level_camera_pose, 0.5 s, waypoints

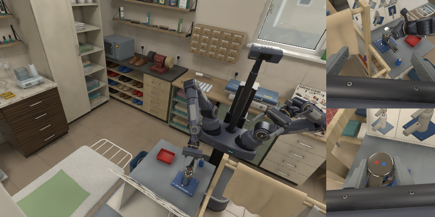R 224 853 619, -16 61 -77, -98 0 21, 43. L 568 565 690, -80 53 -29, -34 0 94, 110. Base. Camera 993, 5 58 81, 100 -9 0
R556713405484561423402500521043 L642641422420553471466500594110 B500500500

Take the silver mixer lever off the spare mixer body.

R556708405484561422402500521033
